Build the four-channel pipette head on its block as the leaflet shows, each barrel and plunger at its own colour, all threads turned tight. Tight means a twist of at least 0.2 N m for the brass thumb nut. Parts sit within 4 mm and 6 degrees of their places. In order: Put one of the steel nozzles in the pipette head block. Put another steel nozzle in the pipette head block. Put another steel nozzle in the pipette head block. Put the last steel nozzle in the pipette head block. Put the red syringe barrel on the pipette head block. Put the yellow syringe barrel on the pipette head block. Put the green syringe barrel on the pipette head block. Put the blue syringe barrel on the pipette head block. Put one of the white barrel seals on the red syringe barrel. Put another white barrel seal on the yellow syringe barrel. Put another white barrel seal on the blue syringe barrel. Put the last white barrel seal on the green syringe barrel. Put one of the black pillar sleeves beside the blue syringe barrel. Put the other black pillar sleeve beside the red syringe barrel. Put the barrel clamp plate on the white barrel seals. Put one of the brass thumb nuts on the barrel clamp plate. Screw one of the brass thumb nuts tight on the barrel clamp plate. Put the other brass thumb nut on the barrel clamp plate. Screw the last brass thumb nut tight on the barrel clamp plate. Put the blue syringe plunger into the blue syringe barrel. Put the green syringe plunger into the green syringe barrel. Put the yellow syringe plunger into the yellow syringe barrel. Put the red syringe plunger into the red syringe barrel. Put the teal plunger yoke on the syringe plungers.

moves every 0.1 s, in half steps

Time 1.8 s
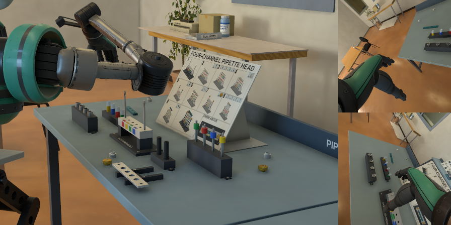C515 R446584701500600500527500596096t515488623i521606624m504606625r487607622l472604602e492569620 L354569732500600500474500404096t515512623i521394624m504394625r487393622l472396602e281564677

hold
B500501497
B500504489
B501507478
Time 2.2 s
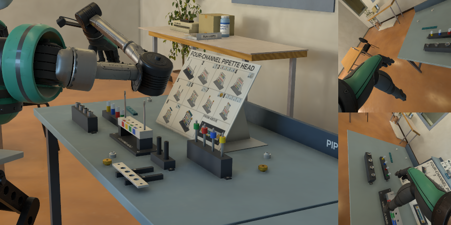C515 R447584700500600500529500596096t515488623i521606624m504606625r487607622l472604602e492569619 L356569732500600500472500404096t515512623i521394624m504394625r487393622l472396602e281564679

B502511467
L498500501 B503515457
B503519447
B503521439
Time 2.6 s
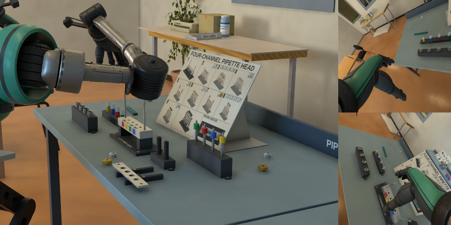C515 R455584692500600500542500591096t515488623i521606624m504606625r487607622l472604602e489569607 L369569736500600500459500409096t515512623i521394624m504394625r487393622l472396602e287564691

B504523432
B505525426
B505526421
B505527419
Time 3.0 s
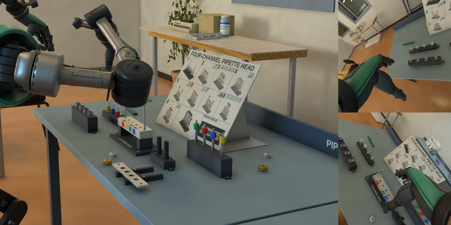C515 R466584676500600500561500579096t515488623i521606624m504606625r487607622l472604602e481569586 L391569738500600500440500420096t515512623i521394624m504394625r487393622l472396602e301564712

B505528418
B505528418
B505527420
B505526424
